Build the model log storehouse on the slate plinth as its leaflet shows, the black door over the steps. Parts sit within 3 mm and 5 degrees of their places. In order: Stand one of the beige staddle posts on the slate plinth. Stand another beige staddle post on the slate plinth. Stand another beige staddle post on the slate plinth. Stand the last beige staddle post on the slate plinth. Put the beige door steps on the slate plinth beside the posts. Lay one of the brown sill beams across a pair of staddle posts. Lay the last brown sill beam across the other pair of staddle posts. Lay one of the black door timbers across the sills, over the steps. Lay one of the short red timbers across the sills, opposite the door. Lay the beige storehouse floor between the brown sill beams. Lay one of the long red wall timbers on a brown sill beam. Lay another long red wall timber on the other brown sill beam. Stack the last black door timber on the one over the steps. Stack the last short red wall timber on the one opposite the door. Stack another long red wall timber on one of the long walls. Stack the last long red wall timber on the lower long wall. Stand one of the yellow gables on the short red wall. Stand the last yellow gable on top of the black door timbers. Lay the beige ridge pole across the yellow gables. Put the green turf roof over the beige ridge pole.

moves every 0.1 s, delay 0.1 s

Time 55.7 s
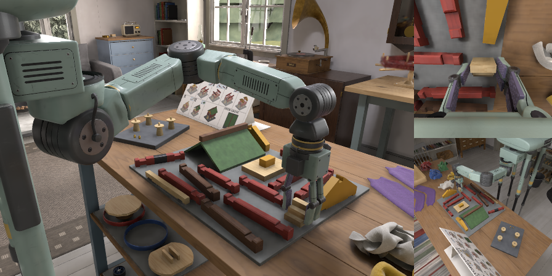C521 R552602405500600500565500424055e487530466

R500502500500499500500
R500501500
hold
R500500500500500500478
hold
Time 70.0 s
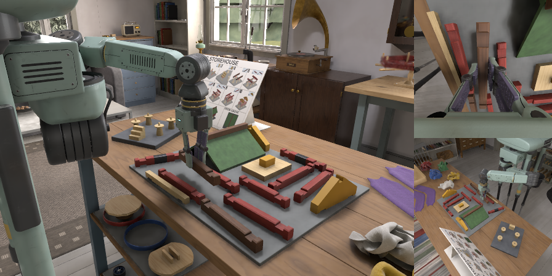C521 R491592448500600500586500552019e405524475

R494497518500505500500
R491496530500508500500
R488495540500511500500
R486495546500513500500
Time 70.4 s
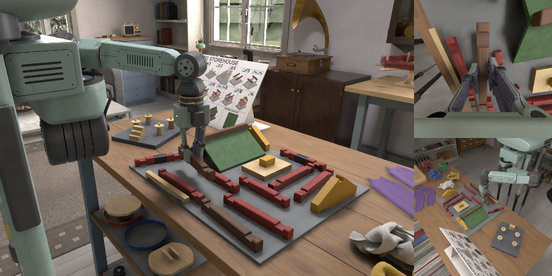C521 R489591456500600500589500545019e400526473

R485494549501514500500
R485495549501515500500e486513496
R486495547501514500500e490513498
R486496548501514500500
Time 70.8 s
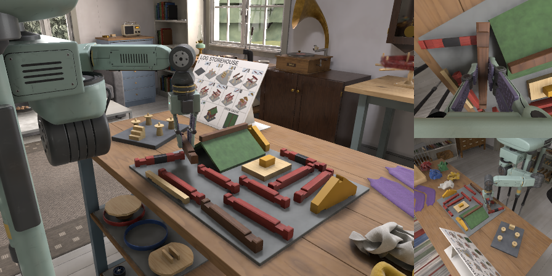C521 R483589476500600499597500525019e392532471

R486496549501514501500
R485496549501514501500
R486496548501514500500
R485496549501515500500
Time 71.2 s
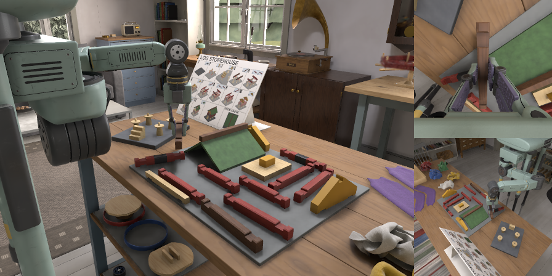C521 R476587498500600499600500504019e390535471

R485496549501515500500
R486496550501514500500
R487496549501514500500
R487496549501514500500
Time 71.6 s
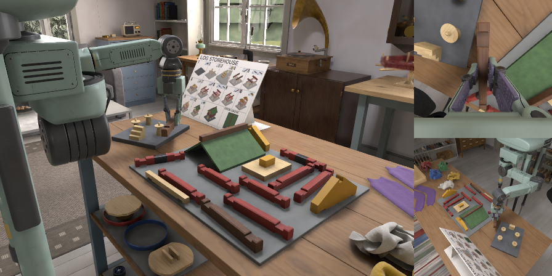C521 R469586519500600499598500483019e393537473

R487496546501514500500
R489497540502512500500
R491497533502509500500
R494500524501507501500
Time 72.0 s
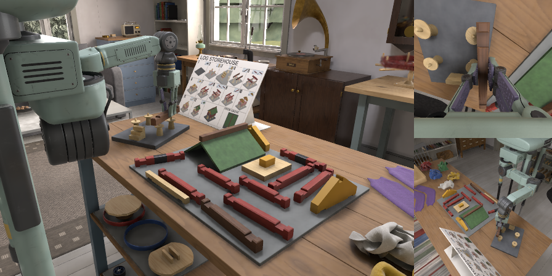C521 R463584539500600499593499463019e400537476

R496503517501505501500
R499505510501503500500
R500504504
R501503501
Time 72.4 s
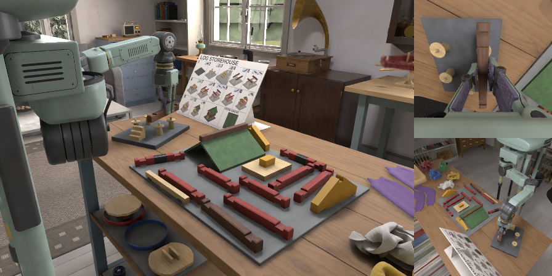C521 R461585547500600499590500456019e404538478

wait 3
R500500500
hold
hold
R501505500500501500500
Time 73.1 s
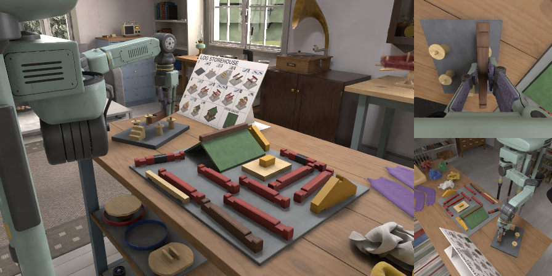C521 R461586547500600500590500456019e404539478

R502509500
R501511500
R500509500
R500507500
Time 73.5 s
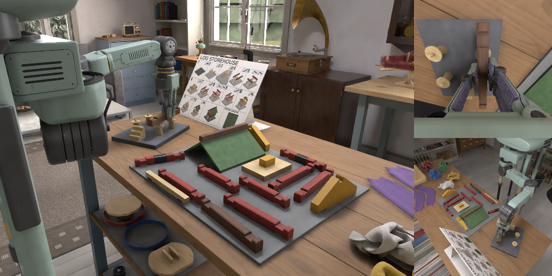C521 R462589547500600500589500455019e404540478

R500505500
R500503500
hold
R500500500
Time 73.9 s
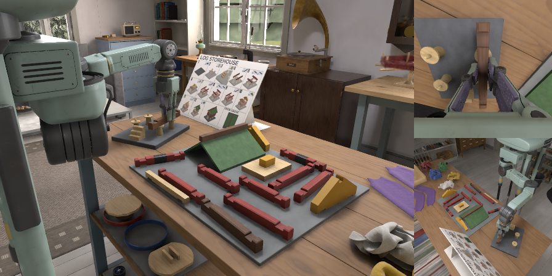C521 R462592547500600500589500455019e404541478

hold
hold
R500500500500500500515
R500499500500500500511
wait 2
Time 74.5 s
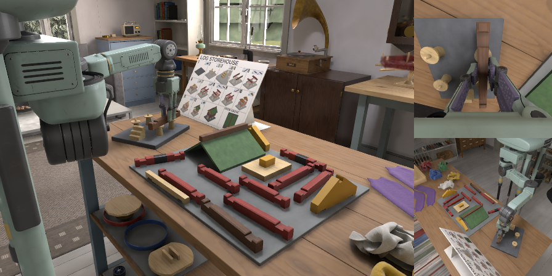C521 R461592547500600500589500455026e404541478

hold
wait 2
R500491500
R501481497500501500504
R505477485500506500500
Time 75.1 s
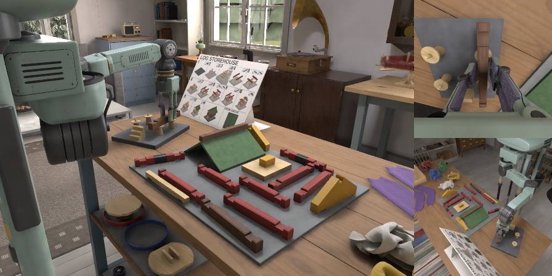C521 R461590547500600500589500455030e404540478

R509479471500511500500
R513486460500515500500
R516494452500518500500e482501492
R517498450499519500500
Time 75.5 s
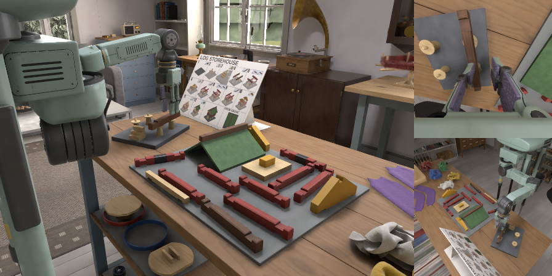C521 R465582536500600501581500442034e399536476

R517499449499520500500e489493493
R517499449499520500500e491485492
R517498447499520500500e494489494
R517499448499520500500
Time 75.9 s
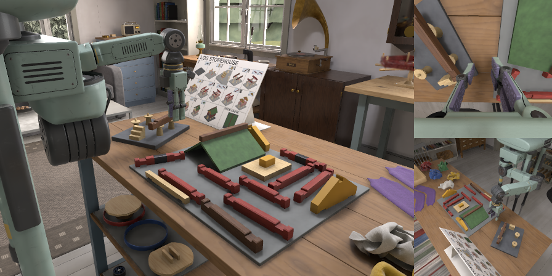C521 R473581514500600501561501421034e394533472

R517499449498520500500
R518499450498519500500
R518500448499520500500
R517502449499520500500
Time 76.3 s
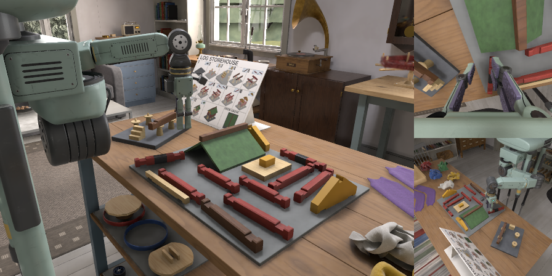C521 R481580491500600501534501406034e393532472

R517504449499519500500
R518506450499519500500
R518507449499520500500
R517507450499519500500
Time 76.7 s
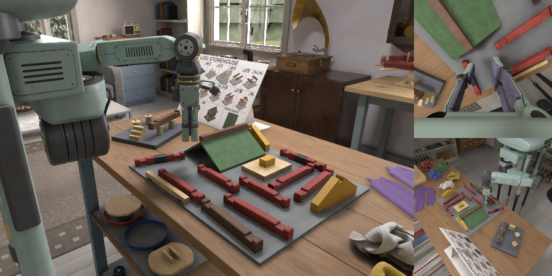C521 R488582468499600501505501400034e399532474

R517507450499519500500
R517507449499520499500
R517507450499519499500
R517507449499519500500
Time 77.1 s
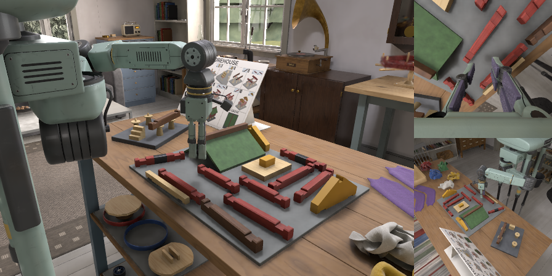C521 R496585446500600501475501403034e412531479

R518508448499520500500
R517507450499519500500
R518507449499520500500e560503502
R517507450499520500500e564510498
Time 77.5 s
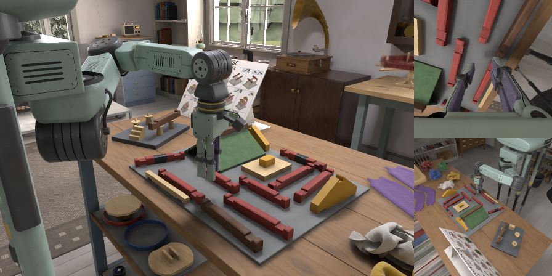C521 R503588424500600501448501415034e434528482

R517507450499519500500e564507492
R515506457499516500500
R513506463499514500500
R509506473499511499500
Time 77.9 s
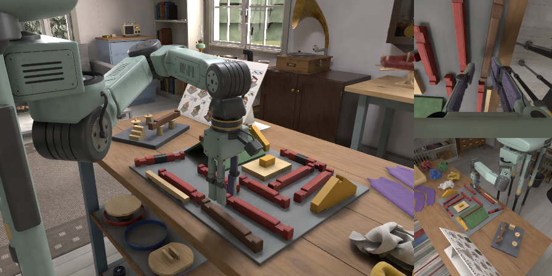C521 R510591403499600501426500433034e462530478

R506506482499507499500
R504506490499504500500
R502506496
R500504498
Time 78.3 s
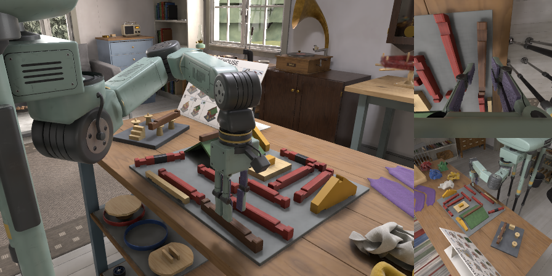C521 R514594394499600500418500442034e473531474

R500502499500500499500
R500501500
hold
hold
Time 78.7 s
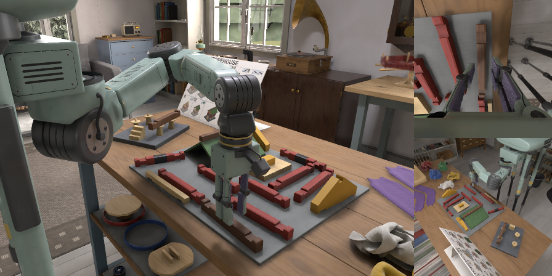C521 R514595393500600500418500442034e473531474

hold
R502507501
R503515502
R502517501
R500514500
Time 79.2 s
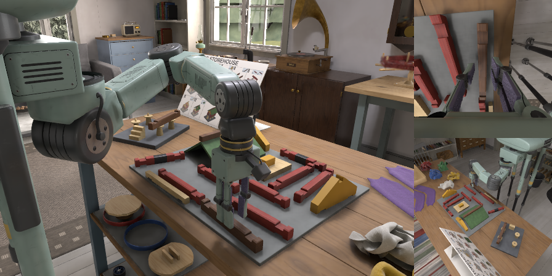C521 R514598394500600500418500442034e474533475

R500509500500499500500
R500506500
R500504500
R500502500
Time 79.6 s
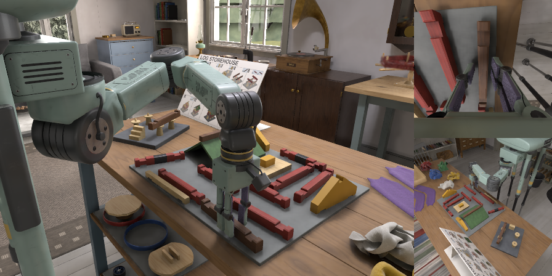C521 R514603394500600500419500442034e474535475

hold
R500500500500500500475
hold
hold
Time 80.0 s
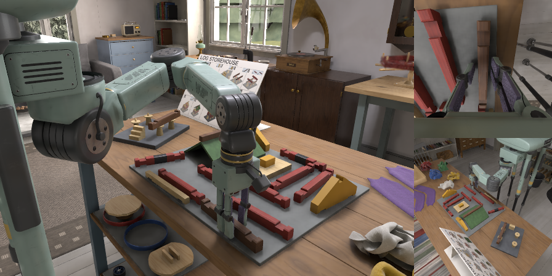C521 R514604394500600500419500442032e474535475

hold
hold
hold
hold
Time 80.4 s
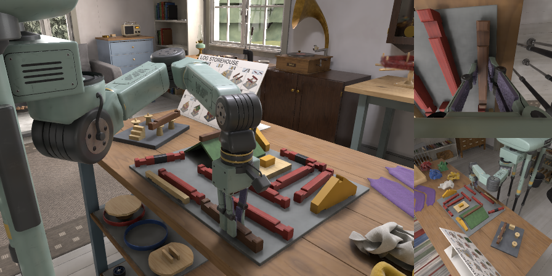C521 R514604394500600500419500442019e474535475

hold
R500498500
R500490500
R500482500
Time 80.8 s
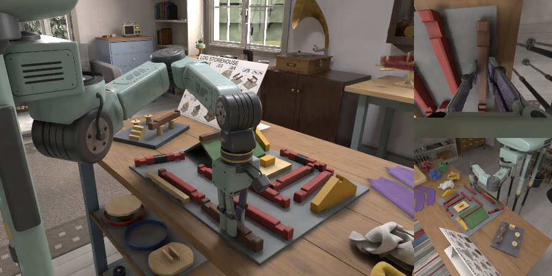C521 R514603394500600500419500442019e474535475

R500479500
R500480500
R500486500
R500492500
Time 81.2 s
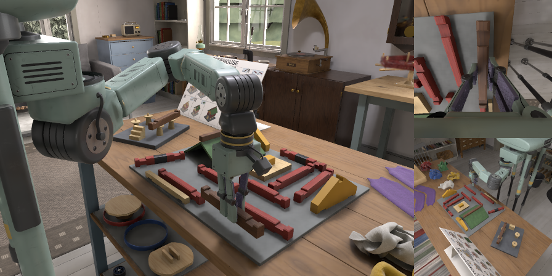C521 R514594394500600500419500442019e473531474

R501496500
R501498500
R500499500
hold
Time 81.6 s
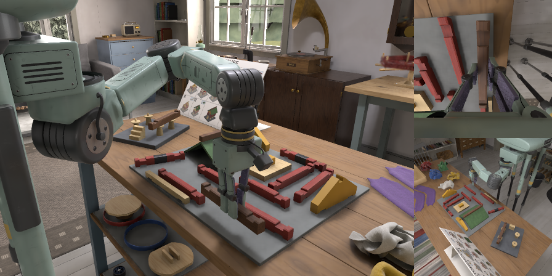C521 R514592394500600500419500442019e473530474

hold
R496498509500497500500
R492496519500494500500
R486494531500489500500
R482493541500486500500
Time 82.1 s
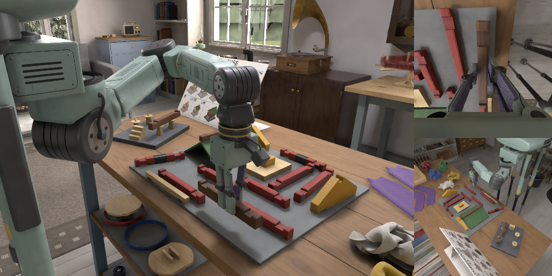C521 R513592398500600500422500438019e467530476

R480492547500484501500
R479491547501483501500
R478491549501483501500e438507505
R478491549501483500500
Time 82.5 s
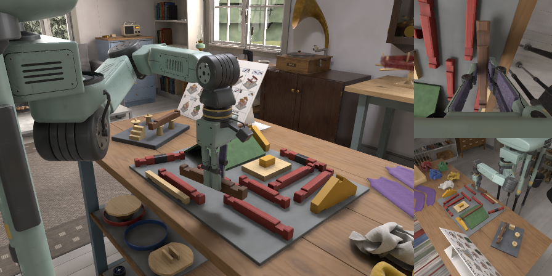C521 R504588417500600500438500421019e441531482

R479491550501482500500
R479491549500482501500
R478491549500483501500
R478491548501483501500
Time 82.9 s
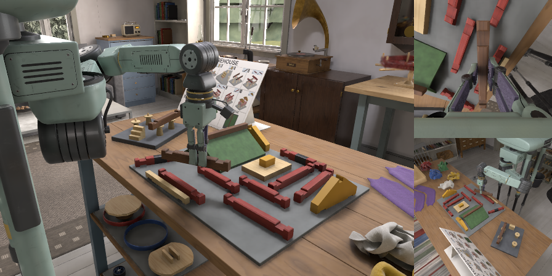C521 R495584439500600499462499408019e415535481

R478491549501483500500e459492482
R478492549501483500500e462484479
R478491550501482501500
R478491549501482500500
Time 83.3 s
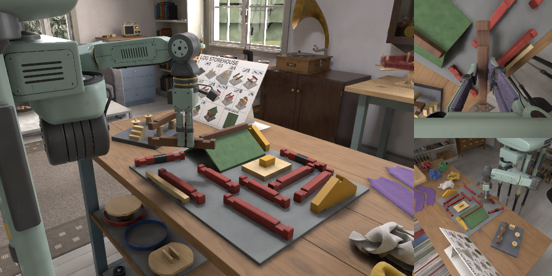C521 R485580460500600499486499401019e396533473

R478492548501483500500
R478494549501483501500
R479498548500483501500
R478501549501483500500
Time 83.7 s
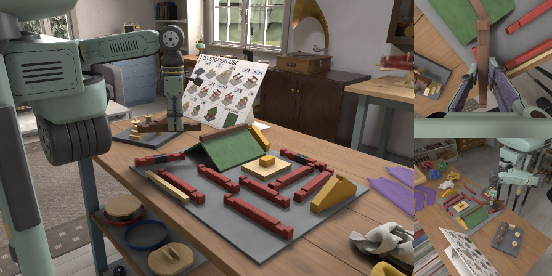C521 R475577482500600499513499401019e387532468

R476503550501482500500
R477504550501482500500
R478504548501483500500
R478504548501483501500
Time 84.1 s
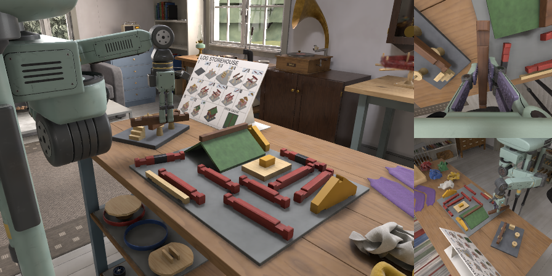C521 R464578503500600499539499408019e384533466

R478504549501482501500
R478504549501482500500
R478503548501483500500
R478504548501483500500
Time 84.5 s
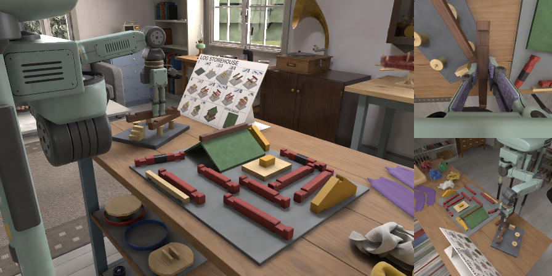C521 R454580525500600499563499422019e386534468

R478505549501483501500
R478505548502483501500
R481505543502485501500
R485505536501488500500
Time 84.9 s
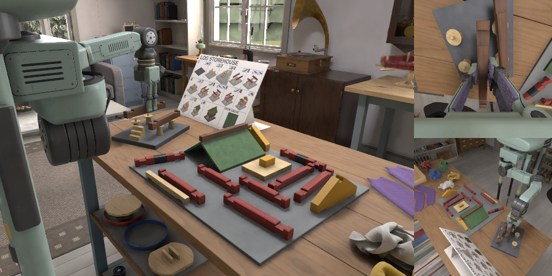C521 R443581546500600499581499441019e394535472

R489506527501491500500
R493507519501493500500
R497507510501496501500
R500506504
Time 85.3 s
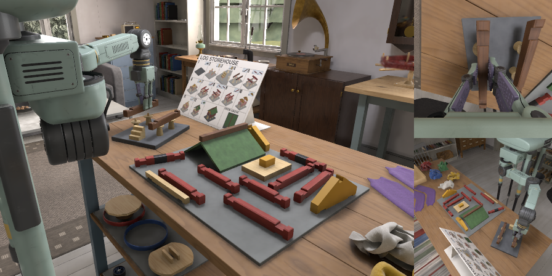C521 R437584558501600499589499454019e402536477

R501504502
R501502501
hold
hold
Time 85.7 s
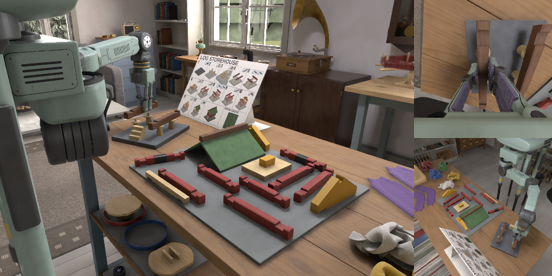C521 R437586560500600500589500455019e402537477

hold
R500505499
R499509498500499499500
R499511499
R500509500
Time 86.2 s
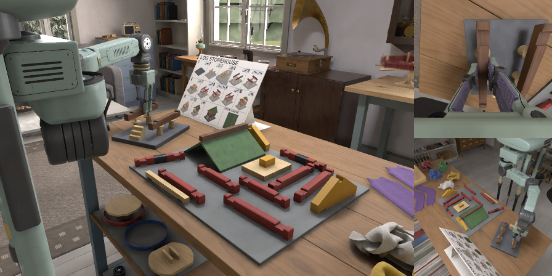C521 R437588559500600500590500455019e401538477

R500507500
R500505500
R500503500
hold
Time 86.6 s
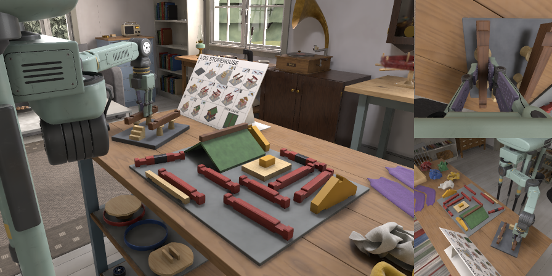C521 R437591559500600500590500456019e401540477

hold
hold
R500500500500500500514
R500500500500500500511
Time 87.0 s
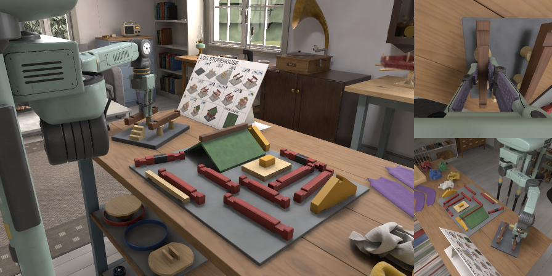C521 R437592559500600500590500456019e401540477

hold
R500499500
hold
hold
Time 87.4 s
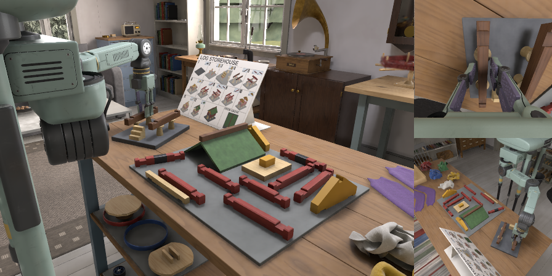C521 R437591559500600500590500456030e401540477

hold
R500491500
R502481498500500500504
R513477492500497500500
R526479484500494500500
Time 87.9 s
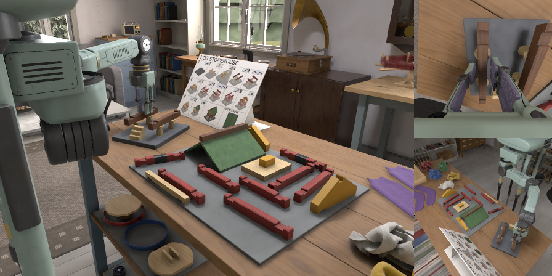C521 R437587559501600500590500456031e401538477

R537486478500491501500
R543494474500489500500
R546498473500489500500
R546498473499489500500
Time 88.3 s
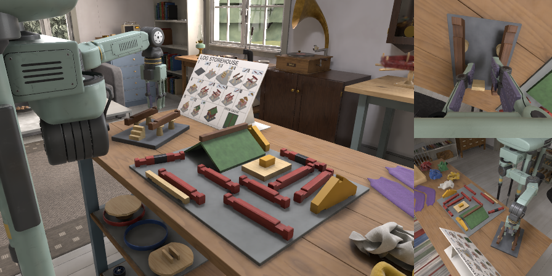C521 R452581550500600501595500467034e401534476

R547497473499489499500
R547497473500489499500e514499505
R546497472500489500500
R545498473499489500500
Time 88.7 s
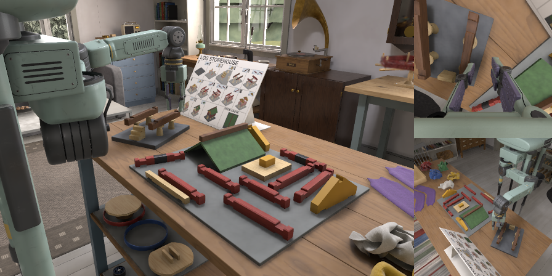C521 R473580538500600501599500484034e406532478

R546498473499489499500
R546498472499489499500
R546497472500489500500
R546497473500488500500
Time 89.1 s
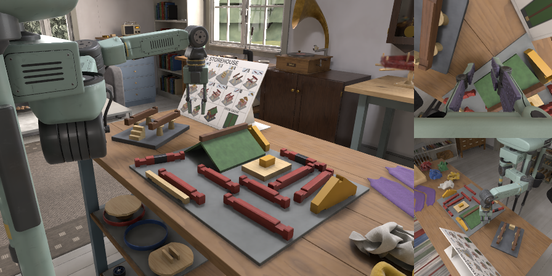C521 R493579526500600500600500501034e416530480

R545498474500489500500
R546498473500489499500
R546498473500489499500
R545498473499489500500
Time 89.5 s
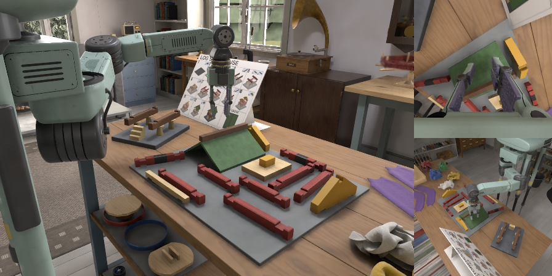C521 R513578514500600501598500518034e430527481

R545500473500489500500
R545503473500489499500
R545507473500489499500
R544512474500490500500
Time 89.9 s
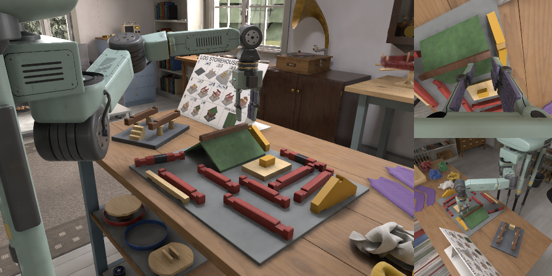C521 R534578502500600500594500535034e446526480

R544515474500490500500
R543516474500490499500
R542516475500490499500
R541516476501490499500
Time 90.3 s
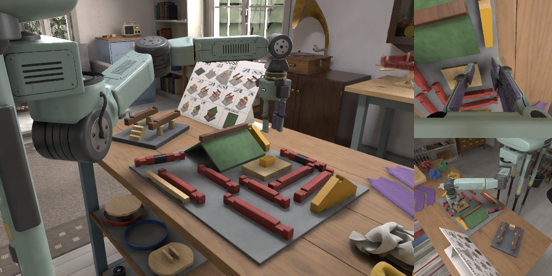C521 R553584490500600500587501549034e464528477

R538515478501491499500
R531513482500492500500
R523511486500494500500
R515510491500497499500
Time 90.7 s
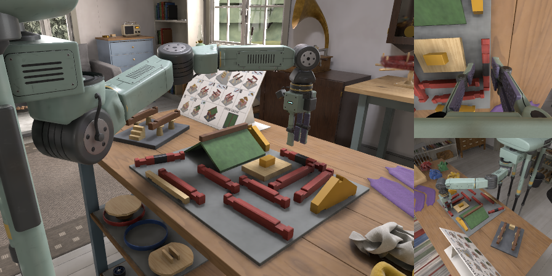C521 R570591481499600500579501561034e480532471

R508508496
R503506498500499499500
R501504499
R500503500
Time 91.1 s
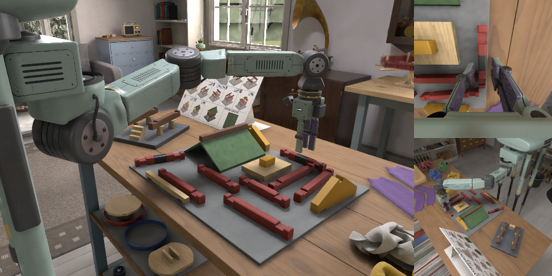C521 R574594478500600500577500564034e484534469

hold
hold
hold
R500507500
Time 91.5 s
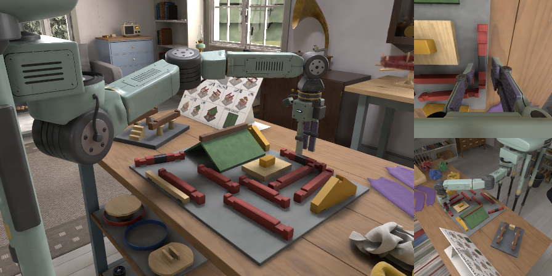C521 R574595478500600500577500564034e484535469

R499514500501501500500e499509503
R499517500
R499514500
R499510500
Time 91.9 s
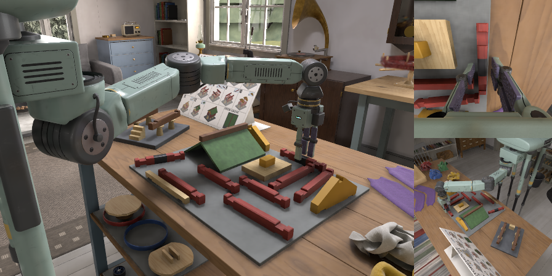C521 R574601478500600501577499563034e484538470

R500507500
hold
R500502500
R500501500500500500475
